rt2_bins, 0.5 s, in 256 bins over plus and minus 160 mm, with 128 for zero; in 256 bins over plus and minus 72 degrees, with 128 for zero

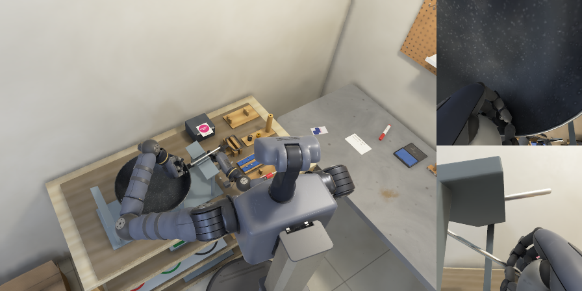R 537 91 106, 60 66 -45, 69 -14 71, 0, tips 18 40 105, 19 55 107, 7 45 63, -11 43 56, -22 42 51. L 484 204 179, 27 -83 -49, 58 -27 77, 0, tips 17 -35 106, 19 -55 108, 7 -44 65, -10 -41 57, -21 -41 52. Base. Camera -417 386 1478, 58 -22 -78, -33 -94 2

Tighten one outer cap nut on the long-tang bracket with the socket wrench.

0 124 130 127 120 164 147 255 128 128 128 128 128 128 128 128 128 128 128 128 128 128 128 128 128 128 128 128 128 255 128 128 128 128 128 128 128 128 127 127 127 127 128 128 128 128 128 128
